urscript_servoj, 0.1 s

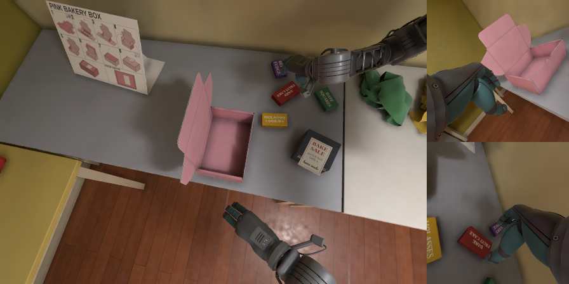R joints 1 16 -33 121 -29 -115 61, 385 -213 904, -17 -18 -97, 71 -70 0, 80, tips 15 -1 124, 21 94 125, 4 94 125, -12 95 122. L joints 2 69 -29 113 50 -18 10, 508 289 933, 32 -17 -93, -80 47 -37, 49, tips 15 -15 124, 21 -79 125, 4 -79 125, -13 -79 122. Torso joints 673. Base. Camera 541 273 1545, 14 -29 -95, -98 -18 -9
servoj([0.0091, 0.2779, -0.5692, 2.1188, -0.4978, -2.0033, 1.0664]) # right
rq_move(41) # right
set_thumb([0.015, -0.001, 0.124]) # right
set_index([0.021, 0.094, 0.125]) # right
set_middle([0.004, 0.094, 0.125]) # right
set_ring([-0.012, 0.095, 0.122]) # right
servoj([0.0305, 1.2051, -0.4996, 1.9776, 0.8739, -0.3066, 0.1665]) # left
rq_move(126) # left
set_thumb([0.015, -0.015, 0.124]) # left
set_index([0.021, -0.079, 0.125]) # left
set_middle([0.004, -0.079, 0.125]) # left
set_ring([-0.013, -0.079, 0.122]) # left
set_torso([0.673])
set_base([0.000, 0.000, 0.0000])

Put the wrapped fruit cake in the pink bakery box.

servoj([-0.0033, 0.2663, -0.5627, 2.1043, -0.5118, -1.9839, 1.0679]) # right
set_index([0.021, 0.095, 0.125]) # right
servoj([0.0314, 1.2053, -0.5025, 1.9750, 0.8775, -0.3040, 0.1634]) # left
set_thumb([0.015, -0.016, 0.124]) # left
set_base([0.000, 0.000, -0.0002])
